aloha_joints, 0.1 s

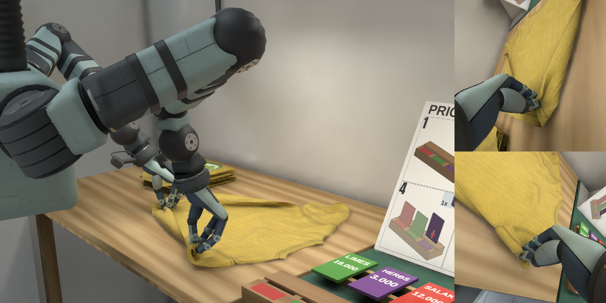R joints 115 17 64 134 68 9 30, 337 -75 38, -37 5 -93, 92 -11 -37, 0, tips 13 32 105, 18 42 105, 4 40 106, -10 38 102. L joints 139 60 11 137 18 22 -71, 378 236 17, -3 3 -100, -86 50 4, 0, tips 13 -32 106, 19 -44 106, 3 -42 107, -10 -39 102. Torso joints 673. Base. Camera -22 -1080 465, 38 90 -23, 91 -40 -5
[2.431, 1.049, 0.186, 2.392, 0.316, 0.380, -1.233, 0.00, 0.013, -0.032, 0.106, 0.019, -0.044, 0.106, 0.003, -0.042, 0.107, -0.010, -0.039, 0.102, 2.006, 0.289, 1.112, 2.340, 1.185, 0.150, 0.529, 0.00, 0.013, 0.032, 0.105, 0.018, 0.042, 0.105, 0.004, 0.040, 0.106, -0.010, 0.038, 0.102, 0.673, 0.000, 0.000, 0.000]

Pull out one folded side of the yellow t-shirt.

[2.454, 1.027, 0.184, 2.411, 0.350, 0.396, -1.160, 0.00, 0.019, -0.073, 0.081, 0.014, -0.017, 0.091, 0.005, -0.028, 0.098, -0.010, -0.039, 0.102, 2.028, 0.292, 1.125, 2.331, 1.184, 0.134, 0.490, 0.00, 0.018, 0.070, 0.081, 0.014, 0.017, 0.091, 0.005, 0.027, 0.098, -0.010, 0.039, 0.102, 0.673, 0.000, 0.000, -0.001]
